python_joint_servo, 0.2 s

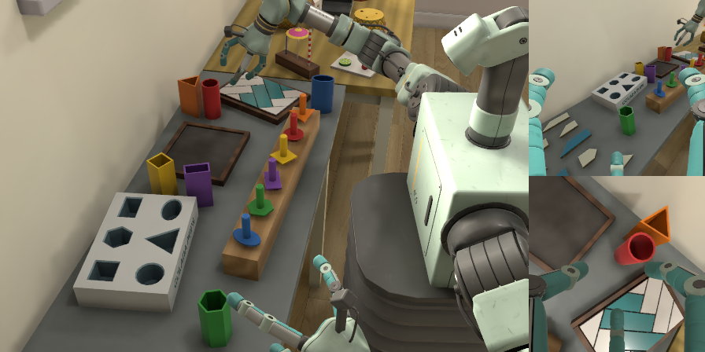R joints 28 75 -1 82 -135 101 -127, 482 -636 157, 51 0 -86, -4 -100 -2, 72, tips 0 -44 147, 38 22 147, -38 22 147. L joints -33 64 56 143 -76 48 -102, 343 260 302, 63 -77 -14, -69 -63 35, 142, tips 0 82 147, 71 -41 147, -71 -41 147. Torso joints 406. Base. Camera 332 760 943, 4 -77 -64, -100 -4 -2
right.servo_j([0.489, 1.315, -0.023, 1.427, -2.363, 1.766, -2.208])
right.gripper.move(0.072)
right.move_thumb(0.000, -0.044, 0.147)
right.move_index(0.038, 0.022, 0.147)
right.move_middle(-0.038, 0.022, 0.147)
left.servo_j([-0.568, 1.112, 0.982, 2.502, -1.321, 0.830, -1.788])
left.gripper.move(0.142)
left.move_thumb(0.000, 0.082, 0.147)
left.move_index(0.071, -0.041, 0.147)
left.move_middle(-0.071, -0.041, 0.147)
torso.move(0.406)
base.move(0.000, 0.000, 0.000)

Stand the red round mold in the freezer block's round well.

right.servo_j([0.688, 1.260, -0.173, 1.366, -2.494, 1.821, -2.085])
right.gripper.move(0.071)
right.move_thumb(0.000, -0.043, 0.146)
right.move_index(0.037, 0.022, 0.147)
right.move_middle(-0.037, 0.022, 0.147)
